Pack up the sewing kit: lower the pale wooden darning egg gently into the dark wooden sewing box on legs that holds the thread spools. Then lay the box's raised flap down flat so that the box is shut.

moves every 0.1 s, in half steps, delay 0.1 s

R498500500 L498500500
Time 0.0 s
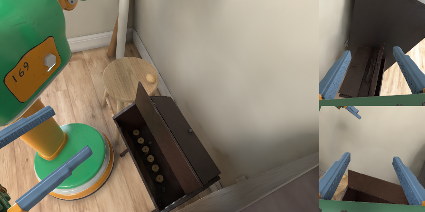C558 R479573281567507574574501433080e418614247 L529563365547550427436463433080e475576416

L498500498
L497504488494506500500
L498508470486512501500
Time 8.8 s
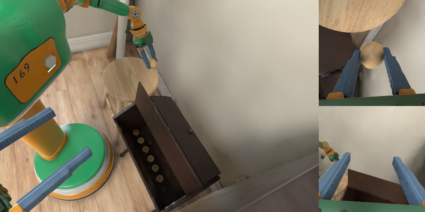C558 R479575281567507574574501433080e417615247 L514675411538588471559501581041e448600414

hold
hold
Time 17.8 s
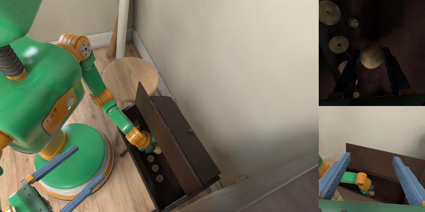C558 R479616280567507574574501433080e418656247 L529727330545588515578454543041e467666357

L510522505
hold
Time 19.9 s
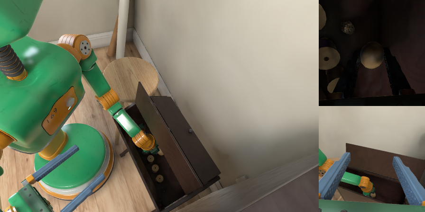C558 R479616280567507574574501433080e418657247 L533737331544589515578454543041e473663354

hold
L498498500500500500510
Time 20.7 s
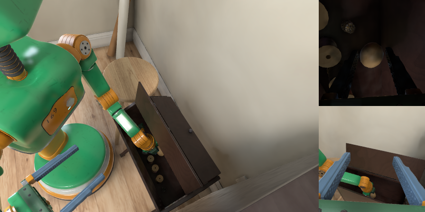C558 R479616280567506574574501433080e418657247 L532735331544588516578454543051e472664354

L478456494500500500484
L475444486496502498500
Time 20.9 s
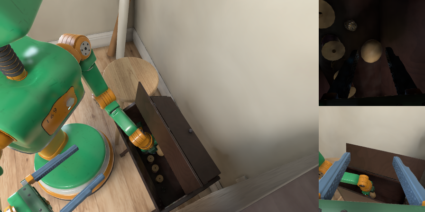C558 R479616281566506574575501433080e418657247 L530730330544588515578454543051e469665356

L470432480493506493483
L474432472485510489500
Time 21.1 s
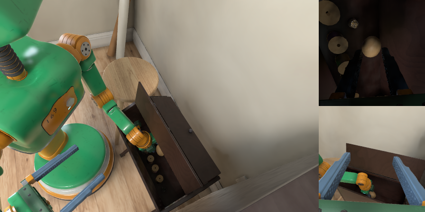C558 R479616281566506574575501433080e418657247 L527723328545588513578454543029e464667358

L483434465479514484493
L485436459475516486500
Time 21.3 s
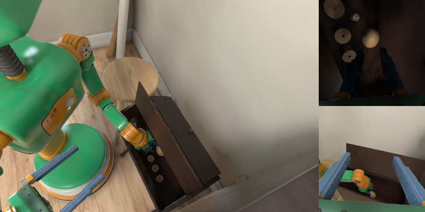C558 R479616281566506574575501433080e418657247 L525717326548587508577453543029e462667359

L480432454471516488500
L474428452468514493500
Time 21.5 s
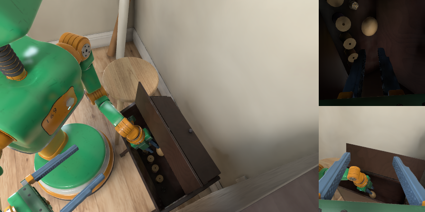C558 R479616281566506574575501433080e418657247 L523711322553585498577453542022e460668362

L468428449468512501500
L468436453469510508500
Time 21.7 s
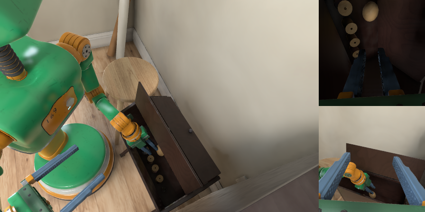C558 R479616281566506574575501433080e418657247 L521703317555582486578456544022e457668363

L469446459475508510500
L476458470481506509500
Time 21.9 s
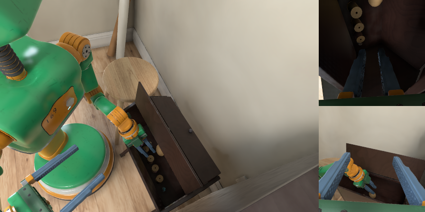C558 R479616281566506574575501433080e418657247 L517697312552582475581463545022e456668362

L484470479485504507500
L491484489
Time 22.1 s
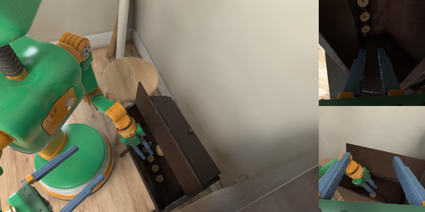C558 R479616281567506574574501433080e418657247 L514692308548581468583469546022e457668360

hold
hold
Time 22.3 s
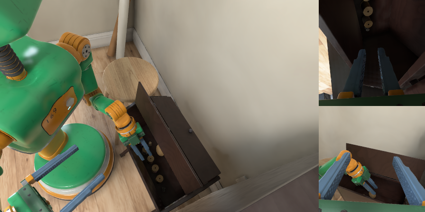C558 R479616281567506574574501433080e418656247 L513690307547581465584472547022e457668360

hold
R500496502 L500498500
R500488502e500488500 L500488500e500488502
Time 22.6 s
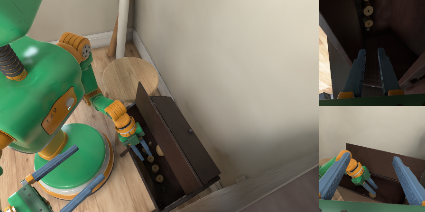C558 R479616281567506574574501433080e418656247 L513690307547581465584472547022e457668360

R498474502e500474502 L500474502e500472502
R498460502e500460502 L500460502e498460502
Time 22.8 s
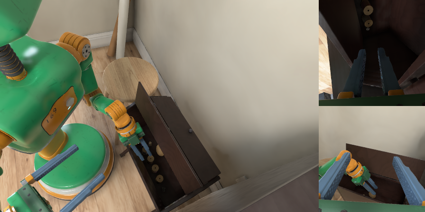C558 R479615280567507574574501433080e418655246 L514689307547581465584472547022e457667359

R498450502e502452496 L500450502e502456498
R500444502e503448490 L500444502e504454496
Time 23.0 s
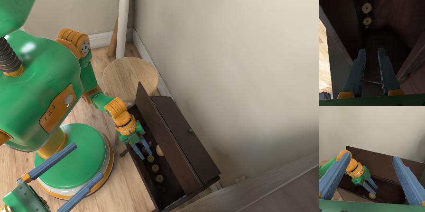C558 R479611280567507574574501433080e418652247 L514685307547581465584472547022e457663359

R500448502e502452494 L498448502e502456498
R500456502e500458500 L498456500e500458500
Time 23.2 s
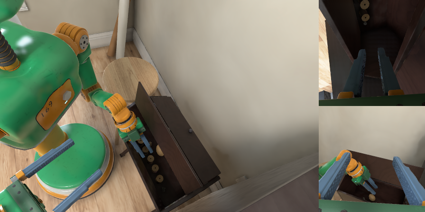C558 R479605280567507574574501433080e418646246 L514679307547581465584472547022e457658359

R498458502e500460502 L500460500e500458500
R498458504e500458502 L500458502e500458500
